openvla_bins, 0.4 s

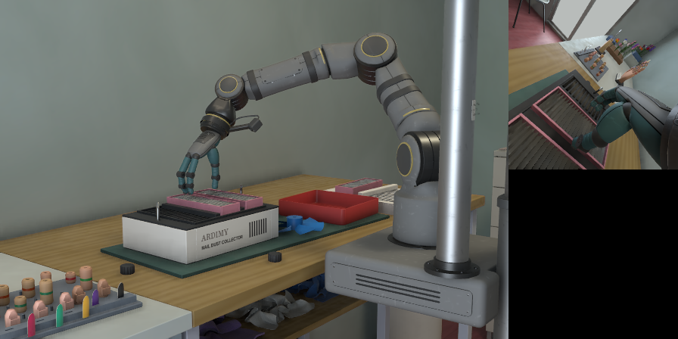R -108 35 1444, 0 99 16, -66 12 -74, 62, tips 13 2 105, 18 76 105, 4 77 105. Base. Camera 385, -1 -99 -15

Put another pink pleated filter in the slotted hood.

129 145 131 128 128 128 196 128 128 128 128 128 128 128 128 128 128 128 128
